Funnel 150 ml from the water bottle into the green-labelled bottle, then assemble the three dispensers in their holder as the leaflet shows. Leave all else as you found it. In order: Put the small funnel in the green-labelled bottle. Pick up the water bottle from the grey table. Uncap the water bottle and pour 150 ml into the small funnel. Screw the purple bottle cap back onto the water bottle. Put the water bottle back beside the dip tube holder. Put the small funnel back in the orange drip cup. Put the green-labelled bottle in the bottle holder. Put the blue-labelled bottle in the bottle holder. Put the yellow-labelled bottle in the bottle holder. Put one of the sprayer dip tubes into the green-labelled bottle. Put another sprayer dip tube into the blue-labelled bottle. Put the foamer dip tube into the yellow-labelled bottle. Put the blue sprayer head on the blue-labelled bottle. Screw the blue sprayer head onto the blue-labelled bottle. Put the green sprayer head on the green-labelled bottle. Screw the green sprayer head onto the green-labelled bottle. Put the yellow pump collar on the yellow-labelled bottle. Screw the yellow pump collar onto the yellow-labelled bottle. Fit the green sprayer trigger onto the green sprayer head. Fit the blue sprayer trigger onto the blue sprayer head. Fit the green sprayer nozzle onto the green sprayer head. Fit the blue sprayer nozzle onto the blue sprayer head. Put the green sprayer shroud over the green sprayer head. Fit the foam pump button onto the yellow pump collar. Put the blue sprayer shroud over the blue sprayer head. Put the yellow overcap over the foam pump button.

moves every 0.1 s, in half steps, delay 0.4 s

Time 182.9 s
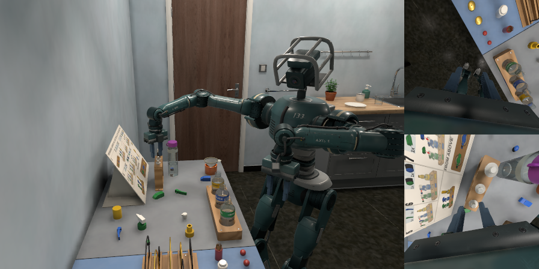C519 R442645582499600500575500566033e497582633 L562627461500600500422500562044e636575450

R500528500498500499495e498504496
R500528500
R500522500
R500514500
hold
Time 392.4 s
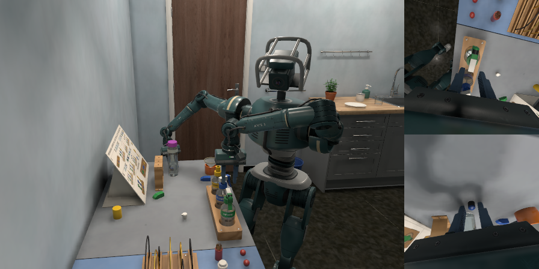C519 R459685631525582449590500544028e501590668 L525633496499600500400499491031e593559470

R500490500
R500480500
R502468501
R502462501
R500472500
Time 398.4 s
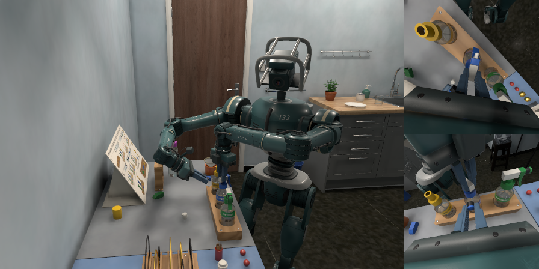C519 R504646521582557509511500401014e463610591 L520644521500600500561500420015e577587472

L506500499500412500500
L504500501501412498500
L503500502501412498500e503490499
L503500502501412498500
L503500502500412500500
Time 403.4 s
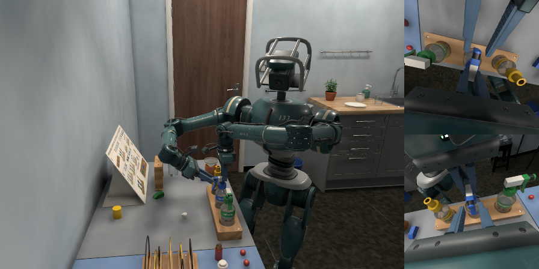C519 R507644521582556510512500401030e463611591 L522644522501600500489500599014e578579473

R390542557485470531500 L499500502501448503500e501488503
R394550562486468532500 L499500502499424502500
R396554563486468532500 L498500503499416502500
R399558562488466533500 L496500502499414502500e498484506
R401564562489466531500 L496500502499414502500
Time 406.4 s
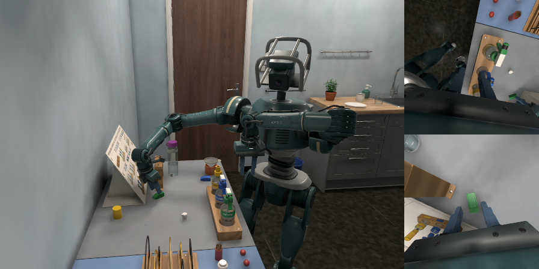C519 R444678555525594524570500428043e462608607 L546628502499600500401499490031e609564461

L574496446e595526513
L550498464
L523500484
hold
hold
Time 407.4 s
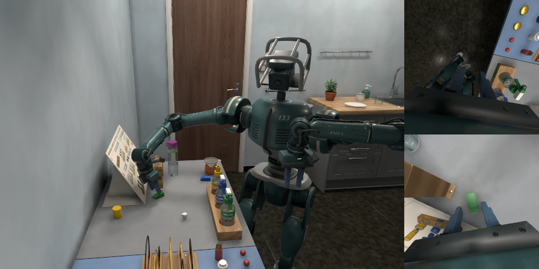C519 R444678555525594524570500428043e462608607 L580627477500600500401500490031e653573459

R507532507
R506524506 L501500498
R502512504
hold
hold
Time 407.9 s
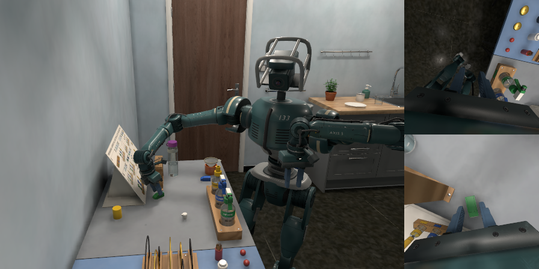C519 R446681556525594524569500428035e463609608 L580627477500600500401500490031e653573459

R500500500500500500493
hold
R500500500500500500493
R500500500500500500493
R500500500500500500493
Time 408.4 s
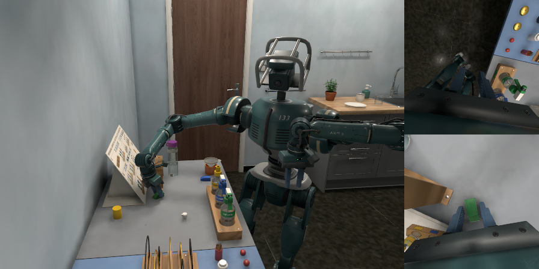C519 R447685557525594524569500428035e463610609 L580627477500600500401500490031e653573459

R500500500500500500493
hold
R500500500500500500493
R500498500500500500504
R500490500
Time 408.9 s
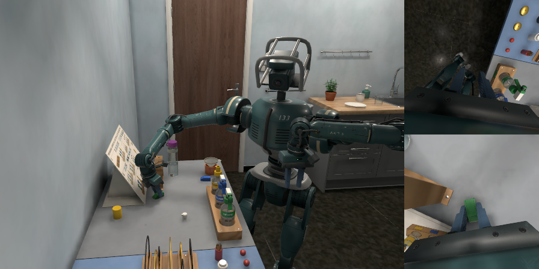C519 R447685557525594524569500428022e463610609 L580627477500600500401500490031e653573459

R500480500
R500468500
R500460500
R500472500
hold
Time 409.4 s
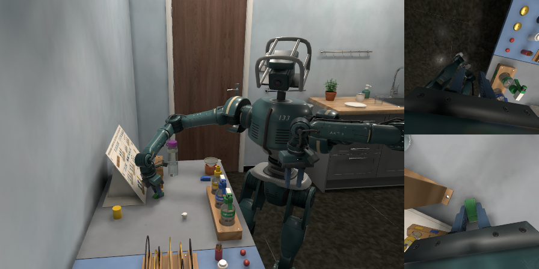C519 R447684557525594524569500428022e463610609 L580627477500600500401500490031e653573459

hold
hold
R528482483499514504500
R558460467499530509500e498480511
R578444455498544513500
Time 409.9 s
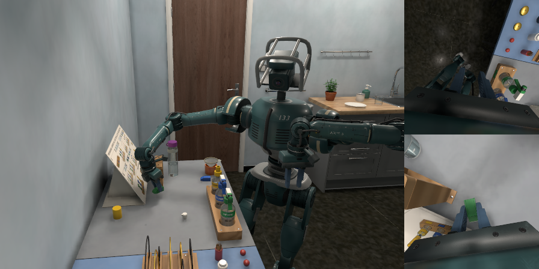C519 R447677557525594524569500428022e463608610 L580627477500600500401500490031e653573459

R584436450498552513500
R586432447498560513500
R585430444497564512500
R585428441496566509500
R581428439494568508500
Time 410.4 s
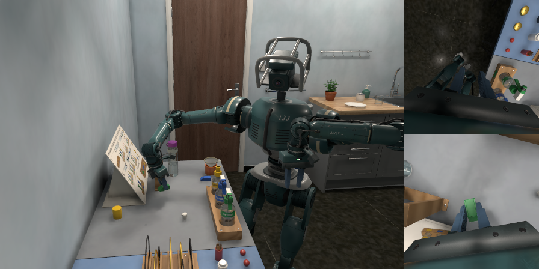C519 R457670551522596518554503416022e462605612 L580627477500600500401500490031e653573459

R581432436494570506500
R579434435493572503500
R579434432492572502500
R580438431492572502500e500472431
R581444429491572499500
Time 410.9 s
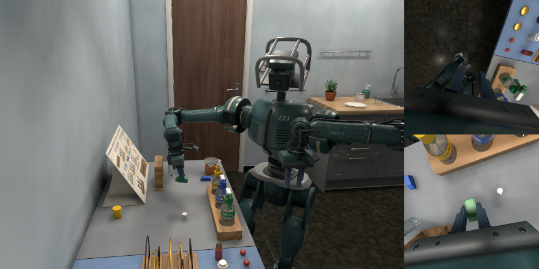C519 R479652536517598503499504400022e461601608 L580627477500600500401500490031e653573459

R579450428490572493500
R580458426488572492500
R580468426487570491500
R575488430488568489500
R568508437487566487500
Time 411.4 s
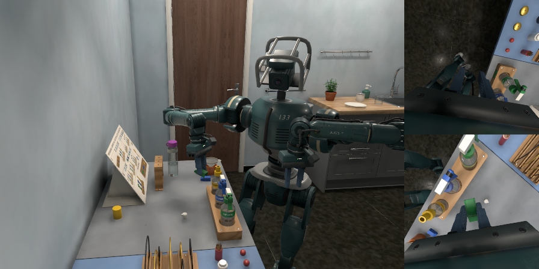C519 R500635517511599487438496422022e461595590 L580627477500600500401500490031e653572459

R545532458489552488500
R520548480491534492500
R506536494496518495500 L499500502
Re497498501
R500502500
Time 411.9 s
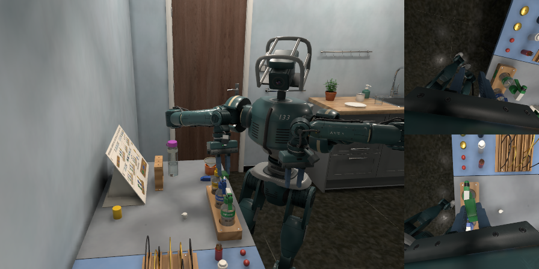C519 R521629498505595471403497475022e468592567 L580627477500600500401500490031e653573459

hold
hold
R498502503
R498506506499500502500
R500510507
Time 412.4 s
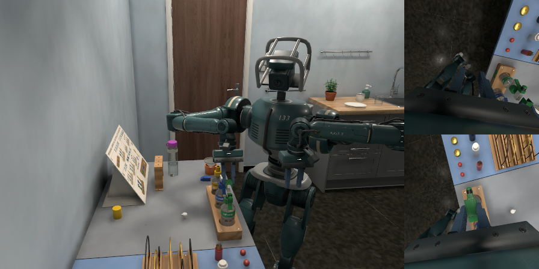C519 R524636495503594466400500491022e469594565 L580627477500600500401500490031e653573459

R499512504
R500512500
R500512500
R500512500
R500512500
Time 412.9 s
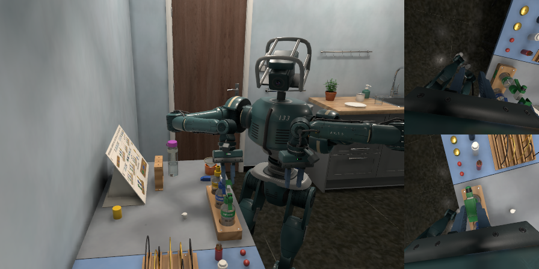C519 R523637496503594466400499491022e468595566 L580627477500600500401500490031e653573459

R500510500
R499510497
R499516497
R501520496
R500524493
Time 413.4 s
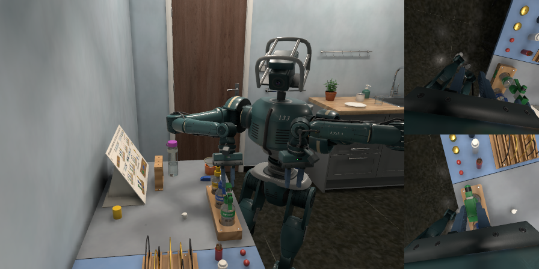C519 R523640496503594466400499491022e468597566 L580627477500600500401500490031e653573459

R500530493
R499502497500500500500
R498502496
hold
hold
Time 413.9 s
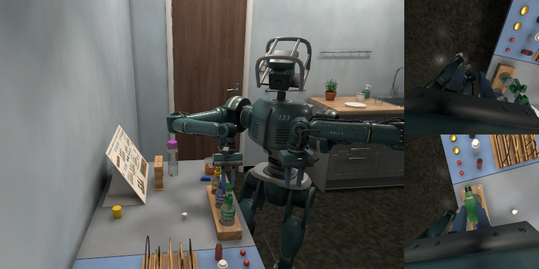C519 R524640496503594466400500491022e469597566 L580627478500600499401500490031e653573459

hold
hold
R501496498
R501492498
R500486500
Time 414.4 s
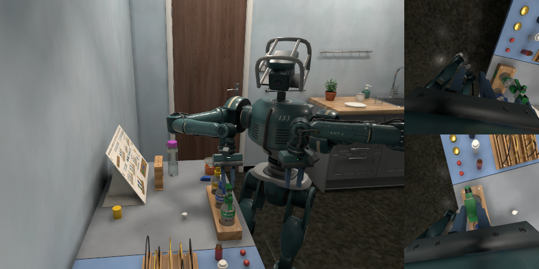C519 R523640496503594466400500491022e469597566 L580627477500600500401500490031e653573459

R500484500
R500486500
R500490500
R500494500
hold
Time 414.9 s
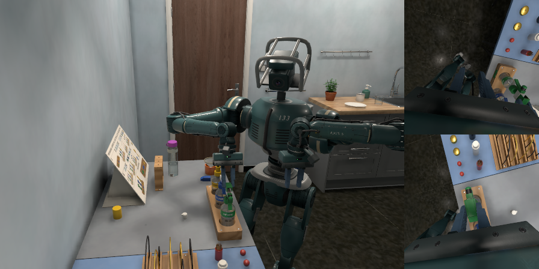C519 R524639495503594466400500491022e469596566 L580627477500600500401500490031e653573459

hold
hold
R499502502
R499504504500502500500
R500508507
R499510504
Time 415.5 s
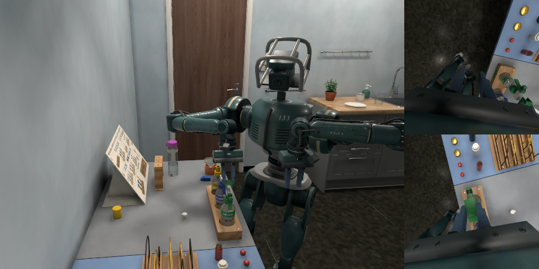C519 R523636495503594466400500491022e469595566 L580627477500600500401500490031e653573459

R499512502
R500512500
R500512500
R500512500
R500512500
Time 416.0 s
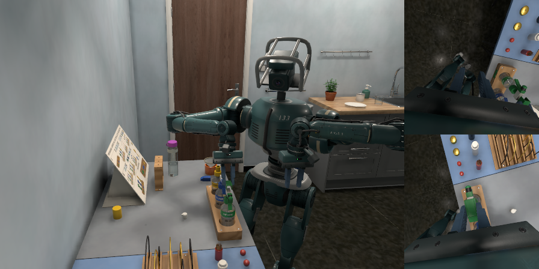C519 R523638496503594465400500491022e468596566 L580627477500600500401500490031e653573459

R499510497
R501510496
R501510496
R501512496
R499512497
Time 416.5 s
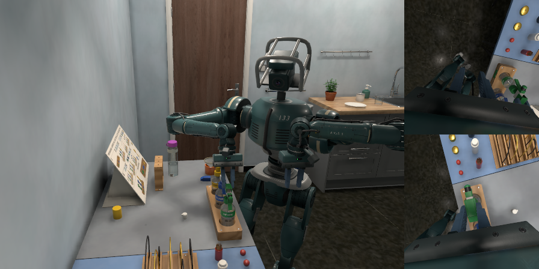C519 R523641496503594466400500491022e468597567 L580627477500600500401500490031e653573459

R500512500
R500510500
R500514500
R500518500
R500522500
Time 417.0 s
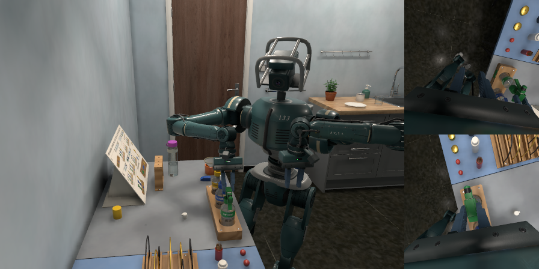C519 R523644495503594466400500491022e469599566 L580627477500600500401500490031e653573459

R500528500
R500530500
R499502497500500500500
R498502499503500499500
hold
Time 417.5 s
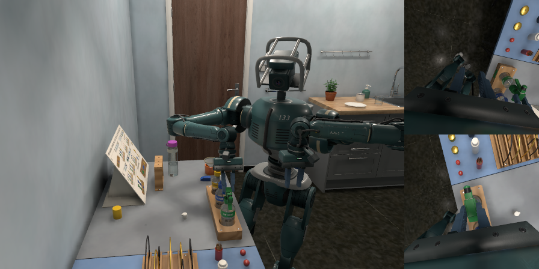C519 R524644495502593464400499491022e469600566 L580627478500600500401500490031e653573459

hold
hold
hold
R500500500500500500500
hold
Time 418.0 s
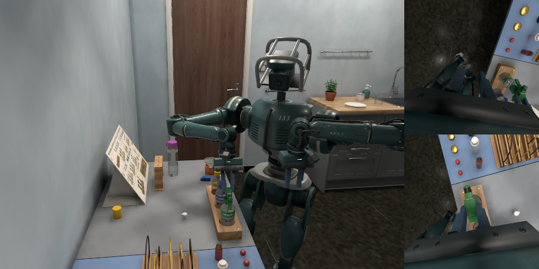C519 R523644495502594465400499491022e469600566 L580627477500600500401500490031e653573459

hold
hold
hold
R500500500500500500517
hold
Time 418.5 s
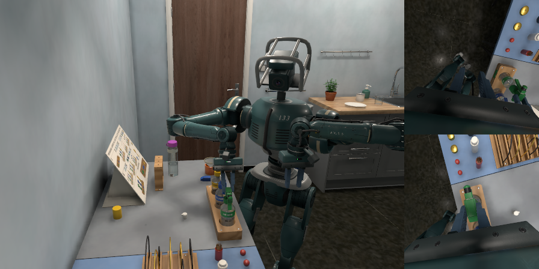C519 R523644495502594465400499491022e469599566 L580627477500600500401500490031e653573459

hold
hold
R499488504
R500464514501500498500
R486450524503512495500
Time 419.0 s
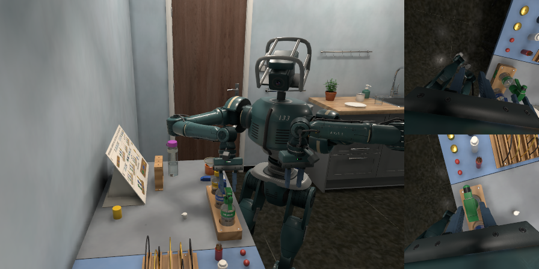C519 R523644495502594466400499491039e469599566 L580627477500600500401500490031e653573459

R463450533511536488500
R441472535514554483503
R423500533517562482500
R417530527518566483500
R419548521518568483500
